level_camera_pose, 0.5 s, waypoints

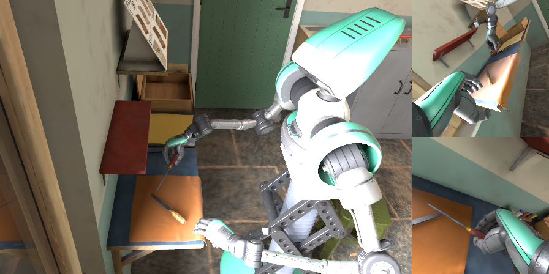R -63 976 1067, -5 99 -12, -97 -2 25, 14, tips 16 33 124, 21 63 125, 4 63 124, -12 61 121, -28 61 109. L 85 989 719, -33 88 34, 61 47 -63, 54, tips 14 -12 124, 21 -81 125, 4 -82 125, -13 -82 122, -27 -85 109. Base. Camera 1063, 5 62 79, 100 -7 0
R484744517495599488403498525014t500500500i500500500m500500500r500500500l500500500 L521747430467588534561547437054t500500500i500500500m500500500r500500500l500500500 B500500500

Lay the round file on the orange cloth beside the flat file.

R482744507499599487401498489000t500522491i499485495m500495499r501497499 L521747430467588534561547437055
